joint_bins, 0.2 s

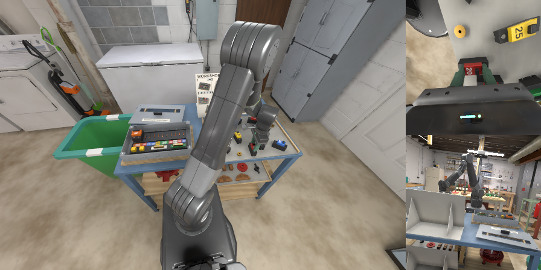R joints 48 39 95 0 46 50, 319 -386 61, 0 0 -100, 99 -14 0, 39. Torso joints 457. Camera -91 -16 667, 66 -12 -74, -18 -98 0

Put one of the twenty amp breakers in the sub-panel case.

128 127 127 128 130 128 68 128
